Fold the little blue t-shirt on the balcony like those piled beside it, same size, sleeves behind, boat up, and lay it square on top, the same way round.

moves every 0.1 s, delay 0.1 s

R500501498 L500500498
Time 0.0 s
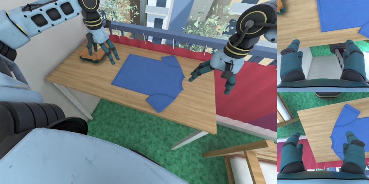C556 R572584320500600500411500546112t519434631i519566631m481566631r481434631e604522250 L460585362500600500589500454112t519566631i519434631m481434631r481566631e404542311 E528556

B503503502
B509511506
B517522511
B525532516
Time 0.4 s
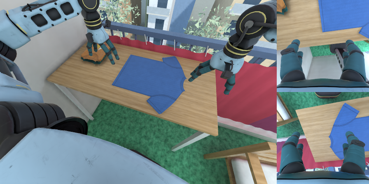C556 R571584321500600500411500546112t519434631i519566631m481566631r481434631e603522251 L460584362500600500589500454112t519566631i519434631m481434631r481566631e404542312 E528556

B532540521
L497503503 B536545524
R499500500 L499501500 B538548525
B537547524
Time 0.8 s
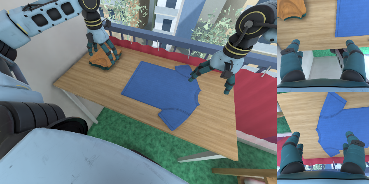C556 R572584320500600500411500546112t519434631i519566631m481566631r481434631e605522246 L460585362500600500589500454112t519566631i519434631m481434631r481566631e406542308 E528556

B534544522
B529537519
B523529515
B515518510
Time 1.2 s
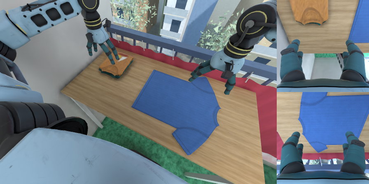C556 R572584319500600499411500546112t519434631i519566631m481566631r481434631e605522246 L460585361500600499589499454112t519566631i519434631m481434631r481566631e406542308 E528556

B507508504
hold
hold
hold
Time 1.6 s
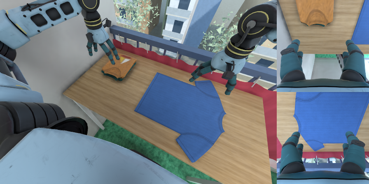C556 R572583319500600500411500546112t519434631i519566631m481566631r481434631e604522250 L460585361500600500589500454112t519566631i519434631m481434631r481566631e403542311 E528556

hold
hold
hold
hold
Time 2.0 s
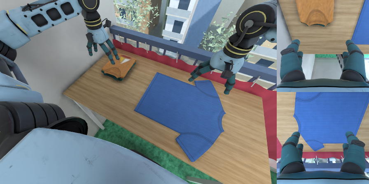C556 R572584320500600500411500546112t519434631i519566631m481566631r481434631e604522250 L460585362500600500589500454112t519566631i519434631m481434631r481566631e404542310 E528556

hold
hold
hold
E498500
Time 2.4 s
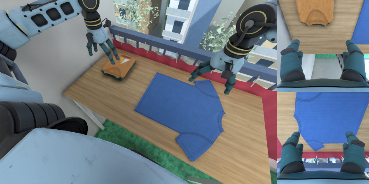C556 R572584320500600500411500546112t519434631i519566631m481566631r481434631e604522251 L460585362500600500589500454112t519566631i519434631m481434631r481566631e404542311 E528556

E482504
E455510
E431515
E425516
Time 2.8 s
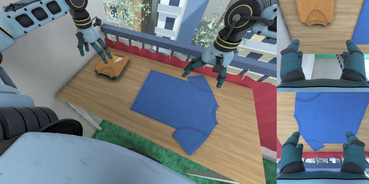C557 R562583327500600500407500537112t519434631i519566631m481566631r481434631e601522261 L447585357500600500593500463112t519566631i519434631m481434631r481566631e396542300 E522557

E443513
hold
hold
hold
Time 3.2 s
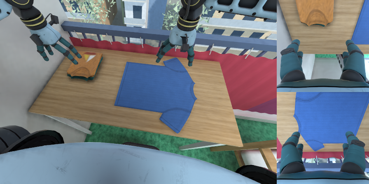C560 R539582339500600500401500514112t519434631i519566631m481566631r481434631e592521284 L420584341500600500599500486112t519566631i519434631m481434631r481566631e383541275 E509560

hold
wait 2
R503502493500498500500t500502500i500498500m500498500r500502500 L507503495500503500500t500498500i500502500m500502500r500498500
R504504487500496500500t500512500i500488500m500488500r500512500 L514505492500507500500t500488500i500512500m500512500r500488500
R506506481500494500500 L519508489500510500500t500488500i500512500m500512500r500488500
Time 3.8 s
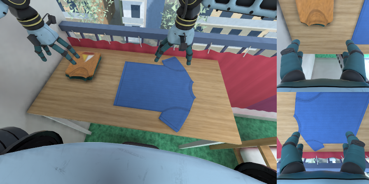C560 R538582339500600500401500513112t519435631i519565631m481565631r481435631e592521285 L419584341500600500599500486112t519566631i519434631m481434631r481566631e383541274 E508560

R506508478500493500500t500511500i500489500m500489500r500511500 L522509488500511500500t500489500i500511500m500511500r500489500
R506509477500492500500t500511499i500490499m500490499r500510499 L524511487500512500500t500489500i500511500m500511500r500489500
R506510476500491500500t500511500i500489500m500489500r500511500 L525512486500513500500t500489500i500511500m500511500r500489500
R507512475500490500500t500511500i500489500m500489500r500511500 L526513486500515500500t500489500i500511500m500511500r500489500
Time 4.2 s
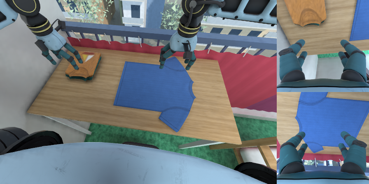C560 R540585332500600500400500505086t519450631i519552631m481552631r481448631e597521282 L426587337500600500596500473086t519551631i519448631m481448631r481552631e383541274 E508560

R507513474499490500500t500512500i500488500m500488500r500512500 L527514485500516499500t500489500i500511500m500511500r500489500
R507514473499489500500t500512500i500489500m500489500r500511500 L528515485500517499500t500489500i500511500m500511500r500489500
R507514472499489500500t500512500i500489500m500489500r500511500 L529516485500517499500t500489500i500511500m500511500r500489500
R506516472500488500500t500512500i500488500m500488500r500512500 L529517484500517500500t500488500i500512500m500512500r500488500
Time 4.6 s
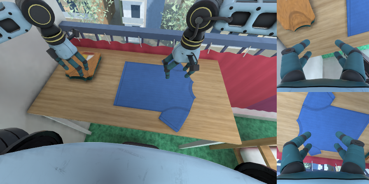C560 R542589324500600500400500492058t519465631i519538631m481538631r481462631e602522278 L435592332500600500589500455059t519536631i519461632m481461632r481539632e384542276 E508560

R506517472500488500500t500505500i500488500m500488500r500512500 L529518484500518500500t500489500i500512500m500512500r500488500
R506519473499488500500t500506500i500494500m500494500r500506500 L528519485500519500500t500494500i500507500m500507500r500493500e507497512
R506519473499488500500i500494500m500494500r500506500 L528519485500519499500t500497499i500506499m500506499r500494499e510496514
R505520474499488500500t500505499i500494498m500494498r500506498 L527520486500519499500t500496499i500506499m500506499r500494499
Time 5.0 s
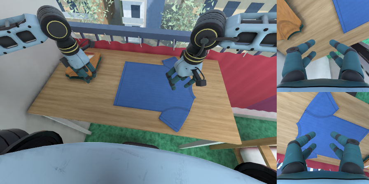C560 R544594314500600501403500478035t519475631i519526632m481526632r481474632e608524275 L446598327499600500577501437034t519523632i519474632m481474632r481526632e386541280 E508560

R504521474500487500500t500511496i500482494m500482494r500518494 L527520486500519499500t500492498i500512497m500512497r500488497
R504522475500487500500t500501500i500499500m500499500r500501500 L525521487500520499500t500498500i500504499m500504499r500496499
R503523476500487500500t500497501e507505495 L524521487500520499500t500503501i500499501m500499501r500501501
R502523477500487500500 L523521488500520499500i500496501m500496501r500504501
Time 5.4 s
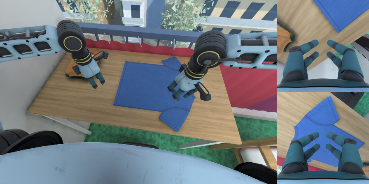C560 R545601305500600500407500463016t519483629i519515629m481515629r481485629e611527272 L455605323499600500560500420019t519518630i519482630m481482630r481518630e389541286 E508560

R501523477500487500500r500497501 L522521489500519500500
R501523479499488500500i500501500m500501500 L521521490500519500500
R501522480499488500500 L520521490500519499500
R500522482500488500500 L518521491500518499500
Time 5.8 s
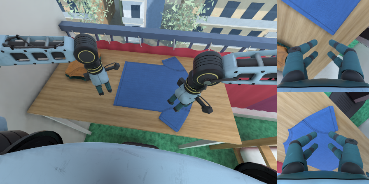C560 R546610298500600500414500449028t519478631i519522631m481522631r481478631e613530271 L463612319499600500539500408027t519522631i519479631m481479631r481521631e394542292 E508560

R499522482500489500500 L516521492500518499500
R498523484500490500500 L514521493501517500500e514501513
R499523486500490500500 L513520493500516500500
R499523488500490501500 L512519494500515499500
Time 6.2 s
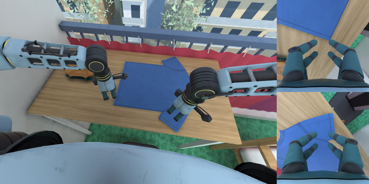C560 R546617292500600500422500437028t519478631i519522631m481522631r481478631e613533272 L469620317499600500518500402028t519522631i519478631m481478631r481522631e399544297 E508560

R499522488500491501500 L511519494500514499500
R498521489500492500500 L510517495501514499500
R498520490500493500500 L508516496500513500500
R498519492500493500500e500512504 L507515497500511500500
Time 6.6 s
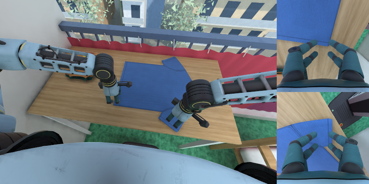C560 R545625288500600500430500429028t519478631i519522631m481522631r481478631e612537274 L473626315500600500500500400028t519522631i519478631m481478631r481522631e403545300 E508560

R499516493500494500500e501514502 L506514497500509500500
R499511495e503511500 L504509498501506500500
Re501504500 L502504498
hold
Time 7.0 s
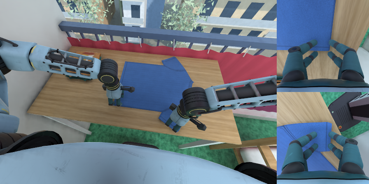C560 R545631285500600500435500424028t519478631i519522631m481522631r481478631e612542276 L475631314499600500488500401028t519522631i519478631m481478631r481522631e406547302 E508560

hold
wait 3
L500501499
R500502499
hold
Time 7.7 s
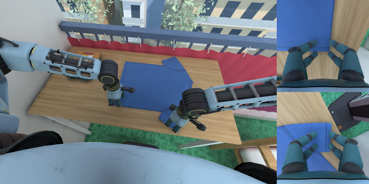C560 R545631285500600500435500424028t519478631i519522631m481522631r481478631e612542276 L475631314500600500487500401028t519522631i519478631m481478631r481522631e406547303 E508560

hold
L500501499
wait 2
R500501499 L500501499
R500502499 L500502499
R500503499 L500503499
R500504499 L500503499
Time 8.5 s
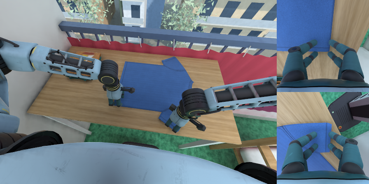C560 R545632285500600500435500424028t519478631i519522631m481522631r481478631e612542276 L475631314500600500487500401028t519522631i519478631m481478631r481522631e406547303 E508560

R500504499 L500503499
R500504499 L500503499
L500503499
R500503499 L500503499
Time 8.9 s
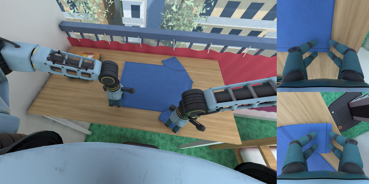C560 R545633285500600500435500424028t519478631i519522631m481522631r481478631e612543276 L475632314500600500487500401028t519522631i519478631m481478631r481522631e406548303 E508560

R500504499 L500503499
R500504499 L500503499
R500504499 L499503499
L499504499
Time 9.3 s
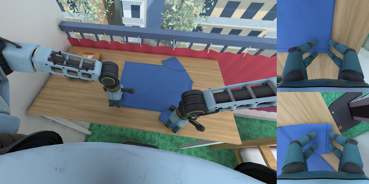C560 R545634285500600500435500424028t519478631i519522631m481522631r481478631e612543276 L476633314500600500487500401028t519522631i519478631m481478631r481522631e407548303 E508560

R499503499
R499503499 L500504499
R500504500
R500504500 L500504499
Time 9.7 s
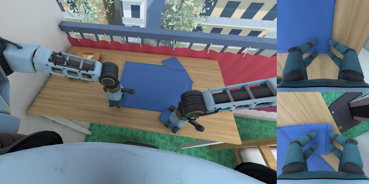C560 R545634285500600500435500424028t519478631i519522631m481522631r481478631e611544277 L475634314500600500487500401028t519522631i519478631m481478631r481522631e407549303 E508560

R500504499
R500503499 L500503499
R500503499
L500502499
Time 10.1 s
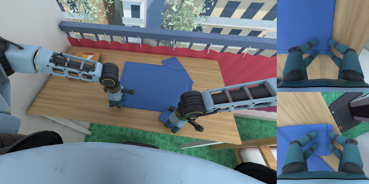C560 R545635285500600500435500424028t519478631i519522631m481522631r481478631e611545277 L475635314500600500487500401028t519522631i519478631m481478631r481522631e407549303 E508560

hold
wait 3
R500502499 L500502500
R500503499
L500503499
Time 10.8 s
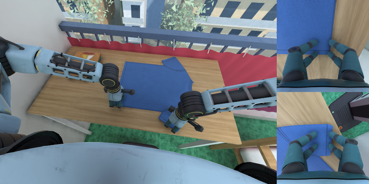C560 R545636285500600500435500424028t519478631i519522631m481522631r481478631e611545277 L475635314500600500487500401028t519522631i519478631m481478631r481522631e407549303 E508560

Ri500501501m500501501 L500502499
hold
R500503499r500499500 L500502499
hold
L500502499
hold
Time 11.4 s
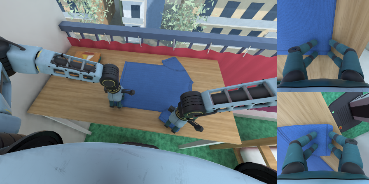C560 R545636286500600500435500424028t519478631i519522631m481522631r481478631e611545277 L475636314500600501487501401028t519522631i519478631m481478631r481522631e407550303 E508560

L500503500
hold
Li500499501m500499501
R500502499 L500502499
R500503499
Rm500502500 L500503499
Lt500499499
hold
Ri500502500
hold
Li500498500
Rt500501501 Lm500498500
Rt500505500i500496500m500496500r500504500 L500503500t500497501i500505500m500505500r500496500
R501503500 L500503501i500504500
R502503501t500506499i500496500m500495500r500504500 L500503502t500496500i500504500r500496500
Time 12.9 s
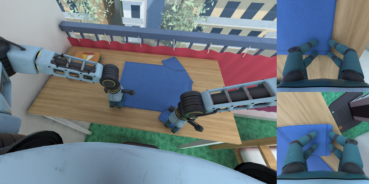C560 R545636286500600500435500424027t519479631i519522631m481522631r481478631e611545277 L475636314500600501487501401026t519521631i519479631m481479631r481521631e407550304 E508560

R502503502t500505500i500496500m500496500r500504500 L500503502t500495500i500505500m500505500r500496500
R502503502t500505500i500496500m500496500r500504500 Lt500495500m500505500r500496500
R502503502t500504500i500496500m500496500r500504500 L500503501t500495500i500504500m500505500r500496500
R502503502t500505500i500496500m500496500r500504500 L500503502t500495500i500504500m500505500r500496500
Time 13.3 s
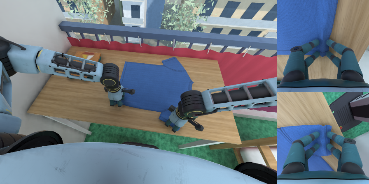C560 R545636286500600500435500424015t519485631i519517631m481517631r481483631e611545277 L476636315500600501487501401015t519515631i519484631m481484631r481516631e407550304 E508560

R503503502t500505500i500496500m500496500r500504500 L501503502t500495500i500504500m500505500r500496500
Rt500505500i500496500m500496500r500504500 L501503502t500495500i500504500m500504500r500496500
R503503501t500505500i500496500m500501500r500504500 L500503502t500495500i500504500m500504500r500496500
R502503501t500505500i500496500r500504500 Lt500495500i500504501m500504501r500496501
